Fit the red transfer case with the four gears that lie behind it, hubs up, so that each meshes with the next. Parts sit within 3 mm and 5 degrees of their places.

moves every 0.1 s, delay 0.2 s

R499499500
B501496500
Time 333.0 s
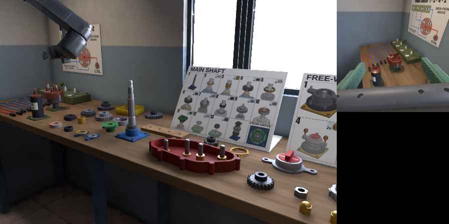C515 R384519536446518582582488556110e364430476

B505484500
R500500499 B510469500
B514457500
B516449500
B517446500
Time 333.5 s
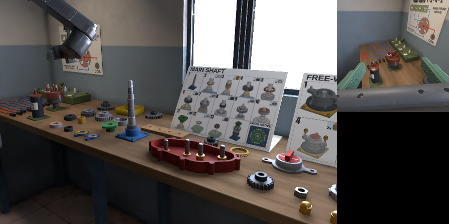C515 R398519530446518582582488556110e375430471

B516449500
B514458500
B510470500
B505485500
hold
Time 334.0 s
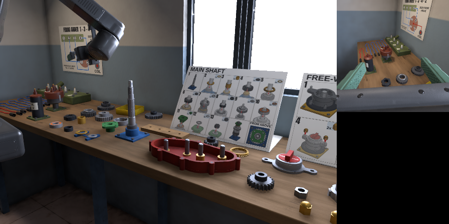C515 R419519519446518582582489556110e397430460

hold
hold
hold
hold
hold
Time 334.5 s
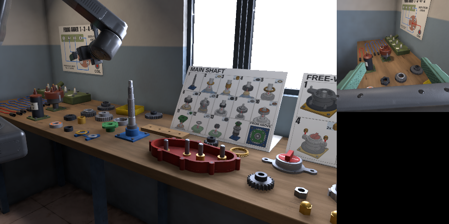C515 R419519519446518582582488556110e398430459

R498502505499500500500
R498506511498501500494
R497512522496502499500
R496518532494503499487
R496523542493504498500
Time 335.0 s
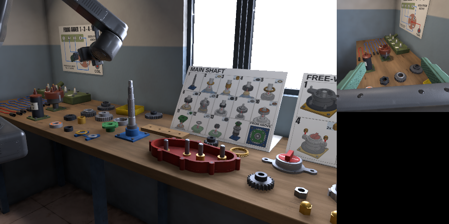C515 R418523526448522582583490555110e399431462

R496526547492506498491
R495527549491507498500
R495527549491507498493
R495527549491507498500
R496527549491508498494
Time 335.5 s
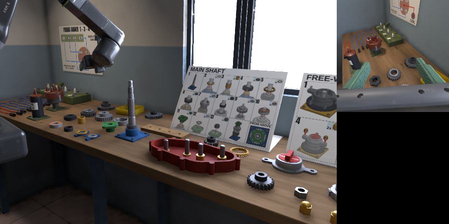C515 R416536549456534583587495548084e399435476

R496527548492509498500
R496527548492509498493
R496527548491509498500
R496527549491509498494
R496527548492510498500
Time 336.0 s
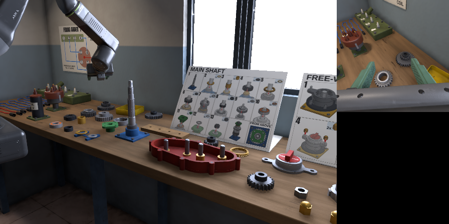C515 R414551575469549582593500536071e397441493

R497527548492510498493
R497529545492510498500
R497531542492510498500
R497530534492510498500
R498528527493509498500
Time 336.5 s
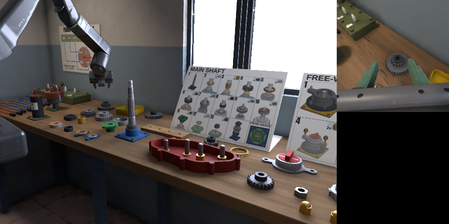C515 R412567600484561577598501519058e391452511

R499527521494508498500
R500527517495508498503
R500521512496507499500
R500513507498505500500
R500506502
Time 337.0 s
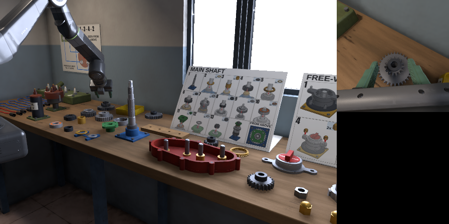C515 R412581612496570571600500505058e386462524

R500501499500501499495
hold
hold
hold
hold
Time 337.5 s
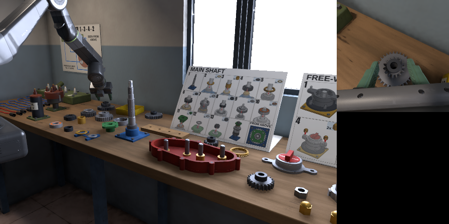C515 R412583612498570571600500502056e385463525

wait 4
R500498498
hold
hold
hold
R500503501500499500494
R500507504500499500488
R500510505
R500509504
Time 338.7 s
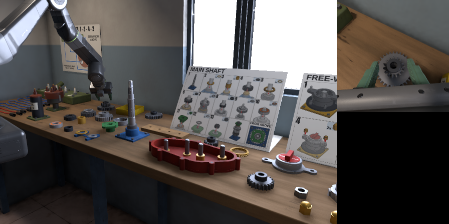C515 R412584613498570571600500503056e385465526

R500504502
hold
R500499499
R500499499500501500466
hold
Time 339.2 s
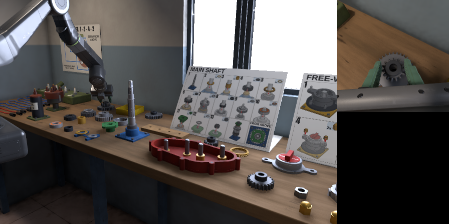C515 R412587614498570571600500503044e386467527

R500499499500500500500
hold
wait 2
R502495497
R505488495
R510476491500501500500
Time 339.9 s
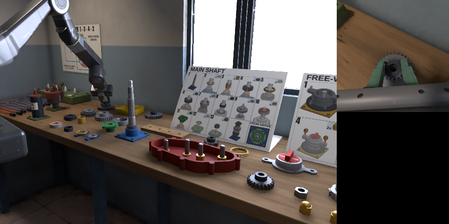C515 R412587614498571571600500503032e386467527

R514465488501502500500
R519456481501503500500
R525455476501504500500
R530460471501505500500
R533468467501505500500
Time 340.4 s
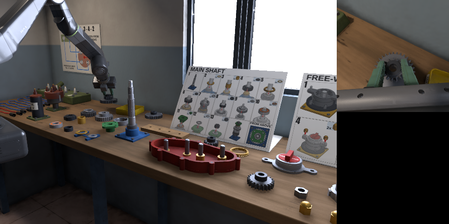C515 R422569605501571570600500498032e386455517

R536477464501506499500
R538483461501507499500
R538488460501507500500
R538489460501507500500
R538490460501508500500
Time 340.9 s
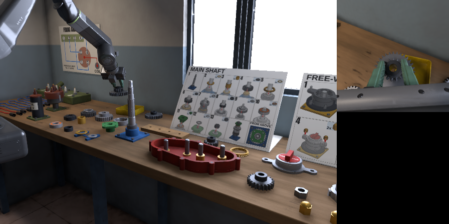C515 R440561587509571570599500488032e392446503

R538490459501508500500
R538490459500508500500
R537491459500508500500
R537491460501508499500
R537490460501509499500
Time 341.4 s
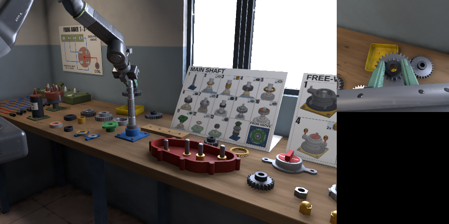C515 R460557566518571568596500474032e400442492

R537490459500508500500
R536490459500508500500
R536490459501508499500
R535490458501508499500
R534490457500508500500
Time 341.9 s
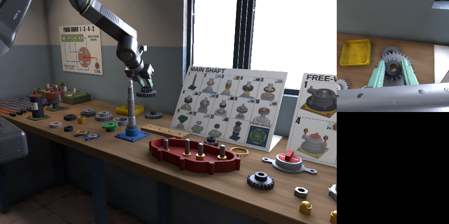C515 R480553545529571564591500459032e406441481

R533490457500507500500
R529493455501507499500
R525497452501507499500
R521500450500508500500
R519502449500508500500
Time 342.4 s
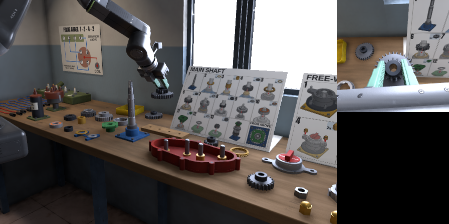C515 R499551518538571560584500446032e412441470

R517505449500508499500
R515507448500508499500
R514508448500508500500
R513508447501508500500
R513508448501508499500
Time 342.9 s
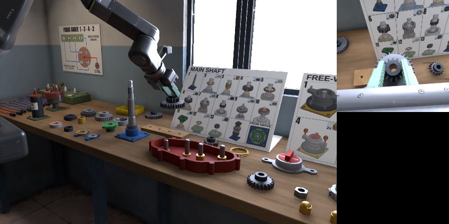C515 R508556491546571553575500434032e418443458

R512508448500508499500
R512509449500508500500
R511510450500508500500
R510512455500506499500
R508511463500505499500
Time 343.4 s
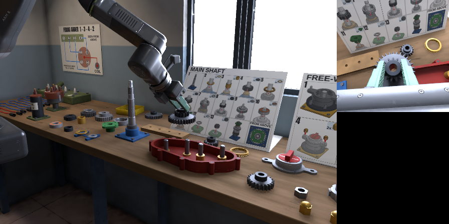C515 R516563463553571546565500424032e424447446

R505508475
R502503486500502500500
R500500494
hold
R498497499501500499500
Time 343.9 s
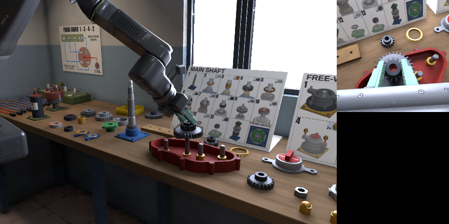C515 R518568454555571543562500421032e428451440

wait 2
R498496500
hold
R498496501
R497495501
R497495501
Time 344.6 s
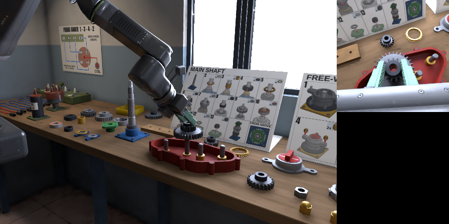C515 R518568454556571544562500421032e428451439

hold
hold
R498501498
R497505497500500499500
R497507497
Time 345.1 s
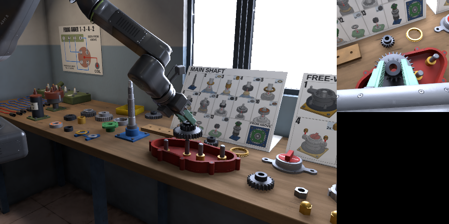C515 R518569454556571544562500421032e428451439

R498507498
R498508499
R498510499
R498513500
R499514500
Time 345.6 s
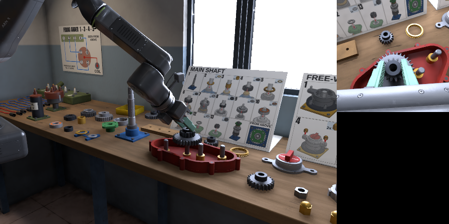C515 R518574453556571544562500421032e431455438

R498514500
R498512499
R498510500
R498506500
R498501500
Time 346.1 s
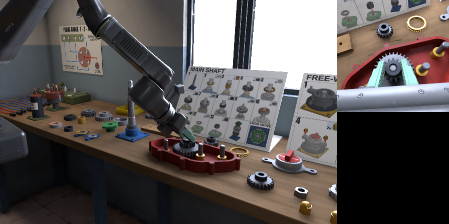C515 R518583453556571544562500421032e436461437

hold
hold
R499500500500500500515
hold
hold
hold
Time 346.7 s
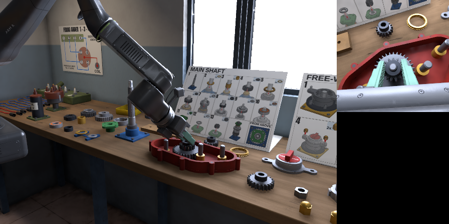C515 R518584453556570544562500421042e437461437

hold
hold
R499496500
R499491499500501500500
R500482496500502500505
R504471491500504499500
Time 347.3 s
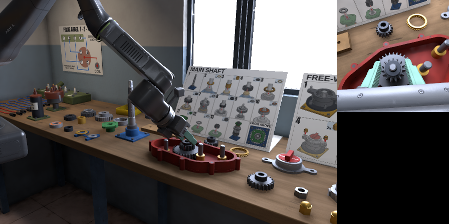C515 R518582453556570543561500421047e436460437

R512468483500505499503
R523475474500507500500
R533486466500509500500
R539495462500509499500
R541499461501509499504
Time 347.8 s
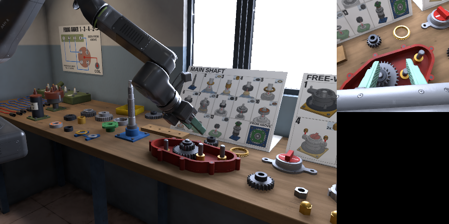C515 R530570440562570536551500414050e433457435

R541501461500509499500
R541503461500509499506
R541506462500508499500
R536511465500508499500
R529517471500507499500
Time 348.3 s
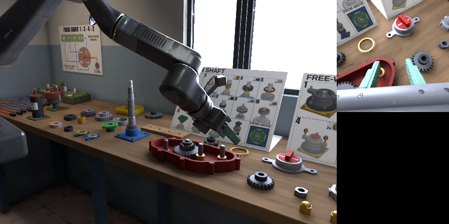C515 R550572422566569528539500408056e442471428

R523521478500505498500
R518524483500504498500
R512523487500504499500
R506517492
R502509496
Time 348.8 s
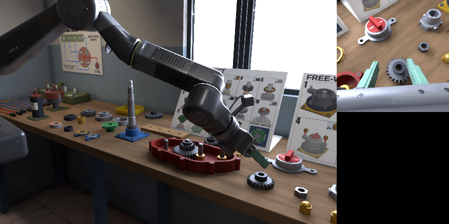C515 R563585410569569522530500405056e449488424

R500503499
hold
hold
hold
R500504500500501500495
R501508500500501500489
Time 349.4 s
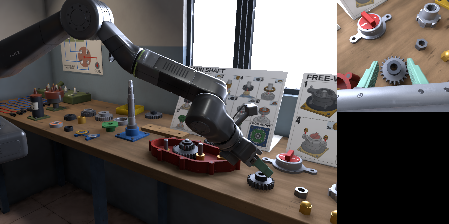C515 R563586409570568521529500404056e450491424

R502511501
R502509500
R500505500
hold
hold
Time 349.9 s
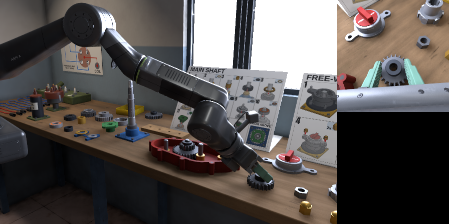C515 R564591409570569521529500404045e452496424

R499499500500500500466
hold
R499499500
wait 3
R498494500
R498487501
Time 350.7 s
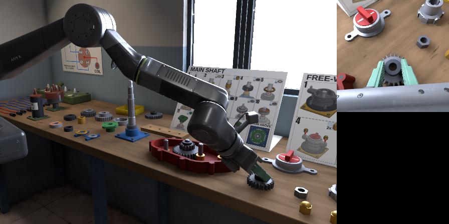C515 R564591409570568521529500404032e452496424

R497474502
R494464504
R487456508500499499500
R480456514
R471464522500498499500
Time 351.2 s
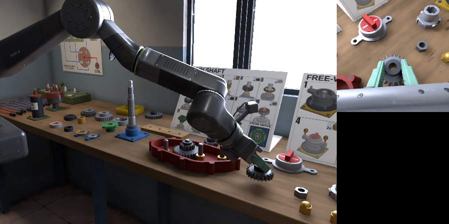C515 R562578411570569521529500404032e448484425

R464476529500497500500
R459487533500496500500
R458494534500496500500
R457498533500496500500
R456499534501495500500
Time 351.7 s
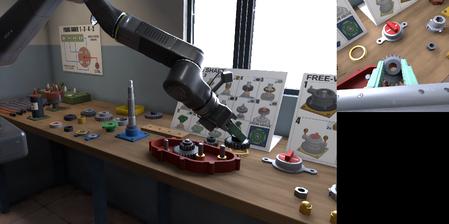C515 R543568426569568524534499406032e437462432

R456499534501495500500
R456499534500495500500
R457499535500494500500
R456500534500494500500
R457502533500494500500
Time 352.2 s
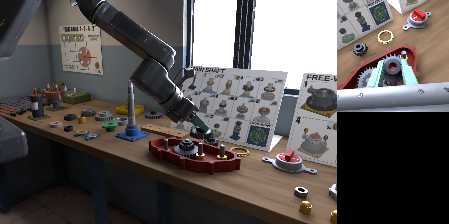C515 R521568444567568530542499409032e427450437

R458506533501494500500
R465513528501495500500
R473517521500496500500
R483517512500497500500
R491512506
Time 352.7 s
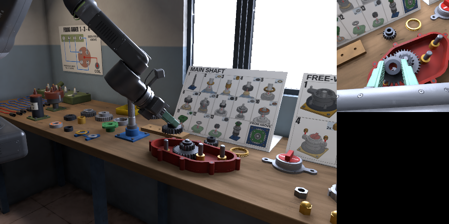C515 R503572458564568536549500413032e424447440

R496505502
hold
hold
hold
hold
